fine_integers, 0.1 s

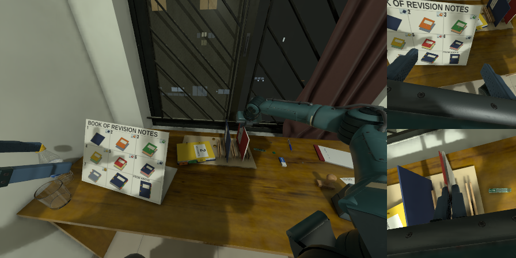R 587 -532 916, 48 -27 -83, -49 -87 0, 5. L 403 175 1113, 54 -56 -63, -75 -67 -5, 110. Base. Camera 112 -34 1306, 77 -32 -55, -38 -93 0
58688,-53227,91578,27867,-7231,8419,450,40283,17510,111321,23463,-10844,11510,11000,0,0,0

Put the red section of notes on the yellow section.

58744,-53135,96398,27867,-7240,8433,0,40266,17529,111329,23461,-10843,11515,11000,-2,-2,0
